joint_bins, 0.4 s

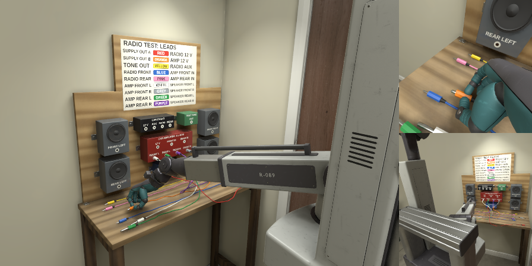R joints -24 78 130 28 -44 1, 652 379 875, -21 42 -88, 94 33 -7, 0, tips 18 38 105, 19 57 103, 7 32 75, -8 28 67, -16 31 57. Torso joints 679. Base. Camera -273 644 1419, 83 -50 -24, -51 -86 2

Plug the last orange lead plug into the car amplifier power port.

128 131 125 126 125 130 0 128 126 130 128 130 130 128 129 126 128 128 126 128 128 128 128 128 128 128
